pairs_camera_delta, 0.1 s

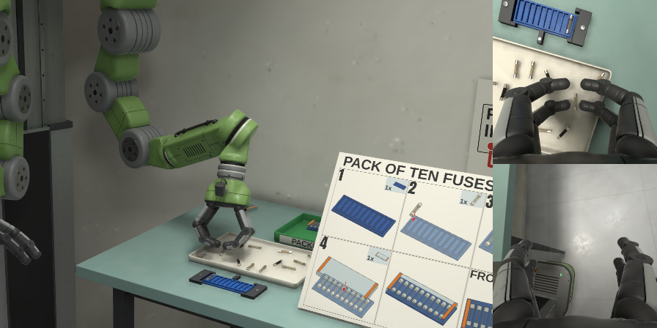R -438 193 1263, 50 86 4, -51 33 -79, 126, tips 18 -74 147, 18 74 147, -18 74 147, -18 -74 147. L -53 180 1503, -13 99 -9, -97 -11 23, 13, tips 18 15 131, 18 -15 131, -18 -14 131, -18 14 131. Base. Camera 590, 4 -96 -26

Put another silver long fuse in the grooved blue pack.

R: position x=+0 y=+0 z=+0 | L: position x=+0 y=+10 z=+3 rotation rx=-0.1 ry=+0.0 rz=-0.1 grip=+1 thumb thumb_x=+0 thumb_y=+0 thumb_z=+0 index index_x=+0 index_y=+0 index_z=+0 middle middle_x=+0 middle_y=+0 middle_z=+0 ring ring_x=+0 ring_y=+0 ring_z=+0 | base forward=+0 left=+0 turn_left=+0.0
